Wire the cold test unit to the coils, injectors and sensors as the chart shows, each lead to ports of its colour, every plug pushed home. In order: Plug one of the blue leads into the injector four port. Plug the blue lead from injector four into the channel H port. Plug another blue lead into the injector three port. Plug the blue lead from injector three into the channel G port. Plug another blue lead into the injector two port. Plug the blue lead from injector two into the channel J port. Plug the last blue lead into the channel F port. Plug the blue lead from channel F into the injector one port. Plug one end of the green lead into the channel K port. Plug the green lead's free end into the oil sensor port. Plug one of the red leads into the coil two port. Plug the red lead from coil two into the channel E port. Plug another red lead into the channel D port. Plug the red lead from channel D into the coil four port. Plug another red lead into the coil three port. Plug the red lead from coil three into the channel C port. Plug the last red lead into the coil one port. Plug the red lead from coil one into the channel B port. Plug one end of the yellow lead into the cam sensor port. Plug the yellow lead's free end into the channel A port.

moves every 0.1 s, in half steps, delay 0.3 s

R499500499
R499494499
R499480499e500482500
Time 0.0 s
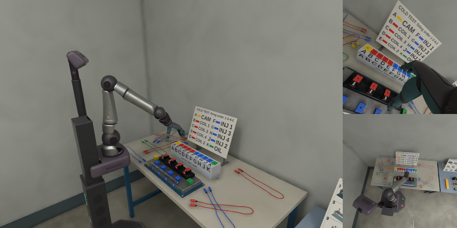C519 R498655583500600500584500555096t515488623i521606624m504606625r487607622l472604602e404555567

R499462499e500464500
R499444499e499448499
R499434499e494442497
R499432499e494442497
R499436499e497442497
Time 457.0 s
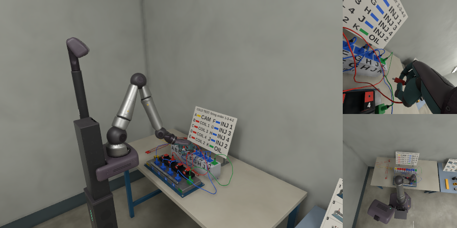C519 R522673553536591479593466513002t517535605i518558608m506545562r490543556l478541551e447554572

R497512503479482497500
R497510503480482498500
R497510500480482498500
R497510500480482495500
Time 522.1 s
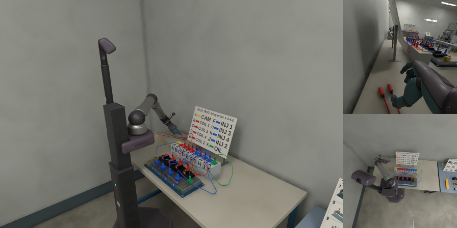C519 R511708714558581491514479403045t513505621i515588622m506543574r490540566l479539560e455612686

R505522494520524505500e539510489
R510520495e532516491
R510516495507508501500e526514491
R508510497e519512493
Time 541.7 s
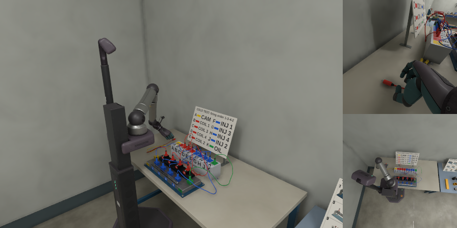C519 R490715708536587535569500428012t517527607i517566608m506543574r490540567l479539559e458590678

R510510506
R519520517
R528528525
R533536529
R531538528
R524536521
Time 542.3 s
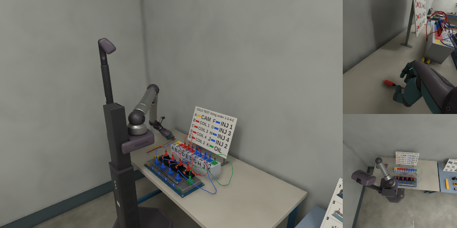C519 R492717710536587534569500428012t517527607i517566608m506543574r490540567l479539559e459593679

R516532515
R510524506
R506516503
R503508500
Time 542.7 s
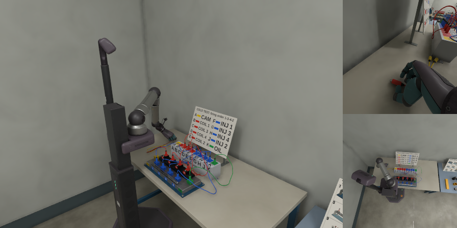C519 R496723715536587534569500428012t517527607i517566608m506543574r490540567l479539559e461600681

hold
R501506499500502500500
Rt500505500i500495500
hold
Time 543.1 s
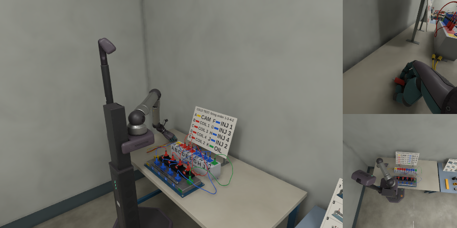C519 R497726716536587535569500428012t517528606i517566608m506543574r490540567l479539559e461602681

Ri501495500
Ri501495500
Ri501495500
Rt499496500i500495500
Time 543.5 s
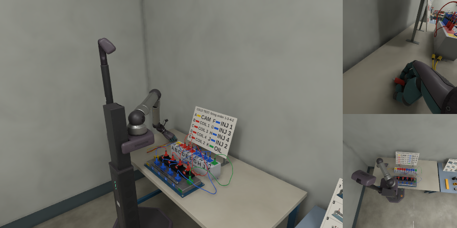C519 R498726716537587534569500427007t518531606i518563608m506543573r490540567l479539559e461602681

Rt500501499i500498499m500500501r500500499
R499504499t501510496i502491495m500500498r500500497l500501498
Rt502518492i503486491m500500497l500500497
Rt502518491i503484490m500500497r500500497l501500497
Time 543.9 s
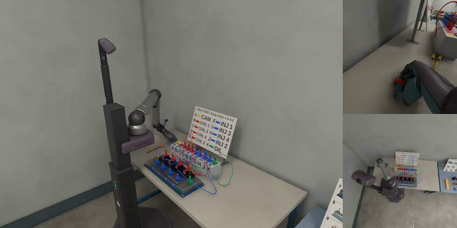C519 R498726716537587534568500427005t518531606i519557608m506543573r490540567l479539559e461603681

Rt502518491i503484490m500500497r500500497l501501498
R498496496m500500497r500500497l501501498
R498490496t501517491m500500497r500500497l500500498
R498478496m500500497r500500497l500500498
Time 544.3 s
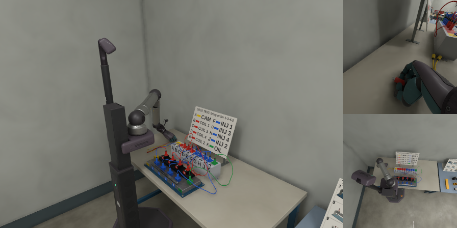C519 R498726716537587534568500427001t518534605i519556606m507544570r490540563l479539556e461603682

R500466497t501515492i503484491m500500497l500500498
R500454497t501511495i502488494m500500497r500501497l500501498
R500450497t501507497i502492496m500500497l500501498
R499454499m500501498e494462489
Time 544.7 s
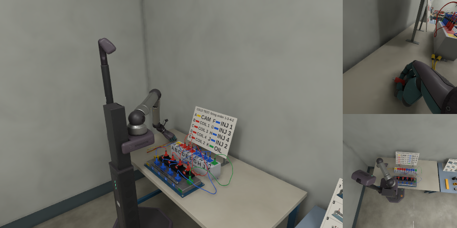C519 R498724716536587534568500427001t518535605i519557607m507544566r490540559l479540554e461600681

R499464499i498491495r500501499l500501499
hold
hold
Rt502507497r499501499
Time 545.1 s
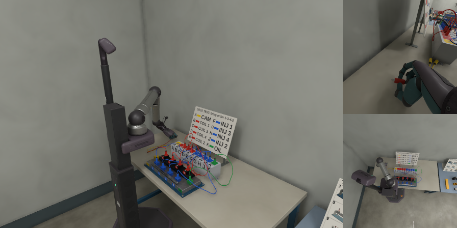C519 R498718716536587534568500427001t517535606i521557608m507544563r490541557l478541552e462595679

hold
hold
hold
R500498497
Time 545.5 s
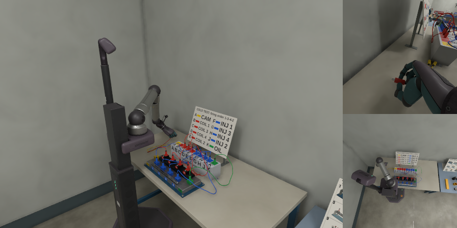C519 R497716716536587534568500427002t517534606i520557608m507545563r490542556l478542551e461593679

hold
R500496497
R497494497500498500500
R496490499497498500500
R492488500497496500500
R490484502496496499500
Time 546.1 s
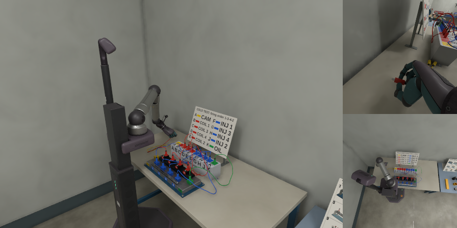C519 R497715716536587534568500427002t518534606i520557608m507545563r490542556l478542551e461593679

R489482501494496500500
R487478502493496499500
R485474502492494500500
R483472504490494499500
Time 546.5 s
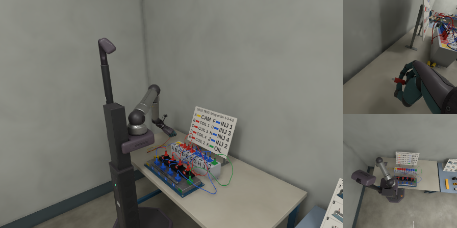C519 R496713716536587533570498429002t518534606i520557608m507545563r490542556l478542551e460592678

R480468504490492499500
R479464505487492499500
R476460506487492499500
R474458509484492499500
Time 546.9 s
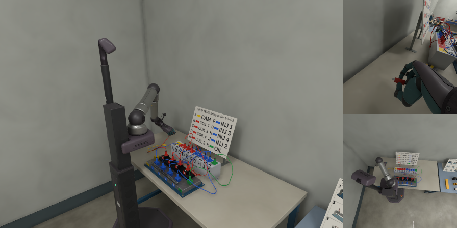C519 R494710717535589530572495431002t518534606i520557608m507545563r490542556l478542551e459590678

R474454509484490499500
R471452509484490499500
R471450509483488501500
R468450509482490500500t503507497i501491494r500501500
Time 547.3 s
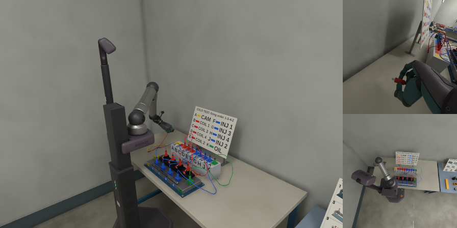C519 R489703718534591524575489435002t518534606i520557608m507545563r490542556l478542551e457586676

R468450509482490500500
R468450509482490500500
R468450509482490500500
R471450509480490501500
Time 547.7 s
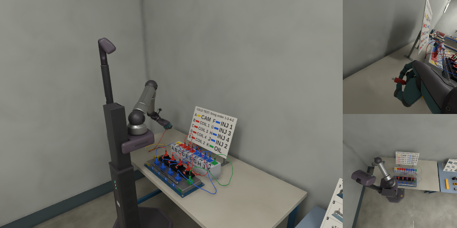C519 R485695720533593517579483441002t519534606i520557608m507545563r490543556l478542551e455582675

R471448509480490501500
R469448510480490501500
R468450509482490502500
R468450509483490501500
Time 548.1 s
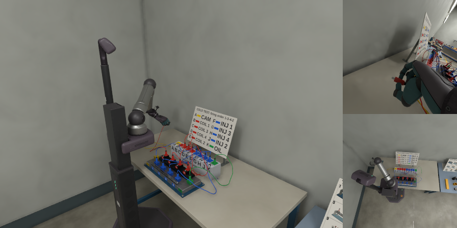C519 R480687721532594509582477448002t520534606i520557608m507545563r490543556l478542551e453578673

R469450507483490501500
R470452503480490501500
R474454499480490501500
R478458494479490503500
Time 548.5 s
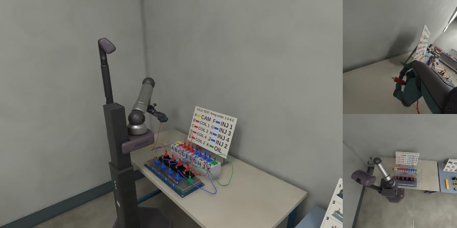C519 R475680723531595501585473455002t520534606i520557608m507545563r490543556l478542551e450576672

R482462487479490503500
R486466480477490501500
R488470471477490501500
R494474462476490503500
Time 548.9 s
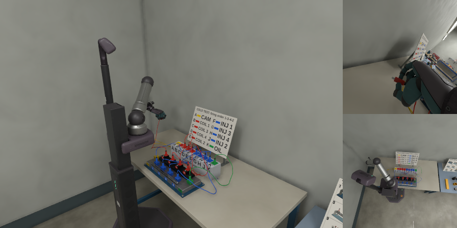C519 R471674723530595493588470463002t520534606i520557608m507545563r490543556l478542551e449574671

R499480456476490503500
R503484449475490504500
R505486443475488504500e500478482
R509490436472488504500
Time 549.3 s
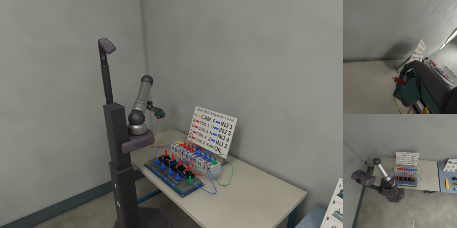C519 R470669717529594481590466473002t520534606i520557608m507545563r490543556l478542551e449571669

R514494430472490504500
R520498421472490504500
R522502415472490504500
R523504411471490506500
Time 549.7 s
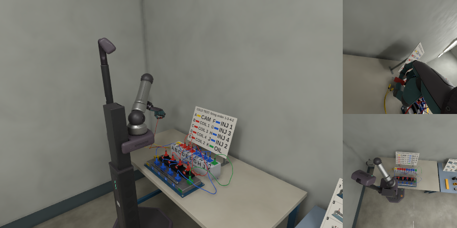C519 R470667709529591471592465483002t520534606i520557608m507545563r490543556l478542551e449568666

R524506407471490506500
R526506405471490506500
R527508404471490506500
R527508404469490507500
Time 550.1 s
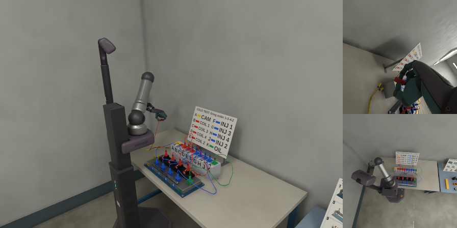C519 R475668693528586457594466495002t520534606i520557608m507545563r490543556l478542551e452563661

R526508405469492507500
R526508405469492507500
R527508404471492509500
R527508404471492509500
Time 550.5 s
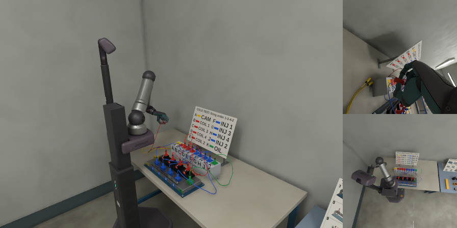C519 R479669678528579445595470505002t520534606i520557608m507545563r490543556l478542551e455561658

R527508404471492509500
R526508405471492509500
R527510406471494509500
R529512411471494509500
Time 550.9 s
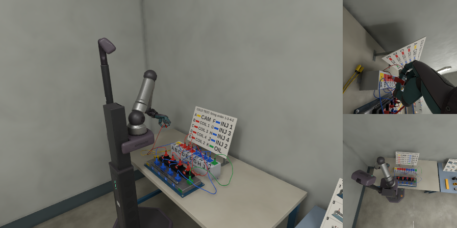C519 R483670664527571435596475513002t520534606i520557608m507545563r490543556l478542551e457560655

R535514416471494509500
R538516424474494509500
R542520435475494510500
R545522444476494508500
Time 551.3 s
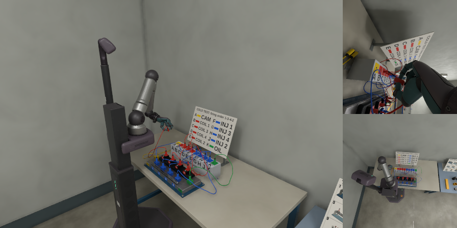C519 R487671650527561425596483520002t520534606i520557608m507545563r490543556l478542551e460560653

R547526453478496507500
R547528462481496507500
R546528469485496505500
R545528476488498505500
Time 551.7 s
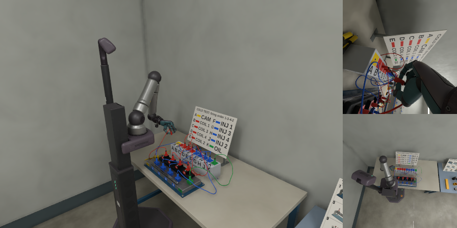C519 R495675639526550417596492526002t520534606i520557608m507545563r490543556l478542551e466563654

R543526482489498503500
R542526489490498505500
R539526495492498503500
R538524502
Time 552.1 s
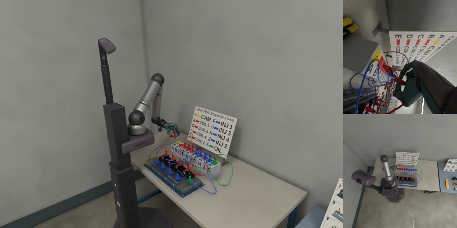C519 R502679635526544414596496527002t520534606i520557608m507545563r490543556l478542551e470567656

R536524508496498502500t499508496
R533522511
R528520511
R522516511
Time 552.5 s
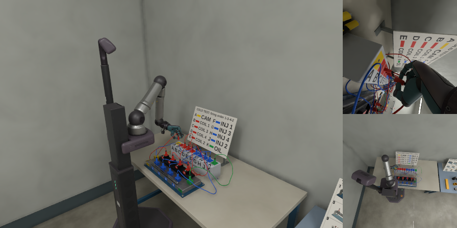C519 R509683635526540412596499528002t520534606i520557608m507545563r490543556l478542551e475573658

R515514508
R509510505
hold
hold
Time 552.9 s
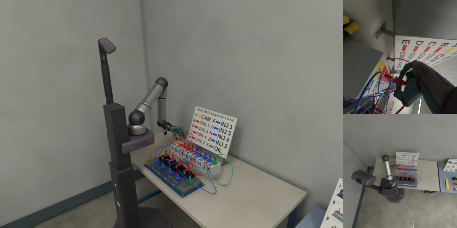C519 R513686637526540412596500528002t519534606i520557608m507545563r490543556l478542551e477576659

hold
hold
R500514494
R497528492
R497532492
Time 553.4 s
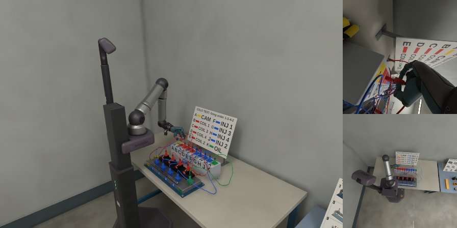C519 R513687637526540412596500529002t519534606i520557608m507545563r490543556l478542551e478577660

R497528495
hold
R497508497
R493502496
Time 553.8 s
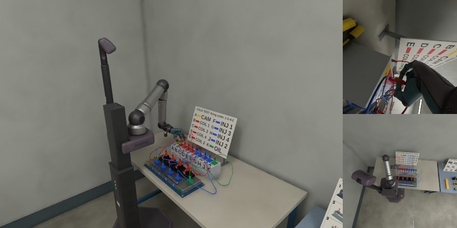C519 R513691637526540412596500528002t519534606i520557608m507545563r490543556l478542551e479581662

R487500496
R481500497
R480500495
R481500497
